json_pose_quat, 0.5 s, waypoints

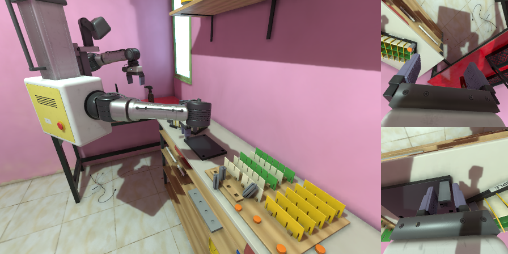R 418 -382 64, 0 1 -100, 59 81 1, 34. L 449 12 336, 0 0 -100, 0 100 0, 94. Base. Camera -442 -883 557, 80 44 -41, 48 -88 -1
{"right": {"position": [0.418, -0.382, 0.064], "rotation": [0.003, -0.311, -0.951, -0.004], "gripper": 0.034}, "left": {"position": [0.449, 0.012, 0.336], "rotation": [0.000, 0.000, -1.000, 0.000], "gripper": 0.094}, "base": [0.000, 0.000, 0.000]}

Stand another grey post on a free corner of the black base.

{"right": {"position": [0.417, -0.383, 0.116], "gripper": 0.037}}
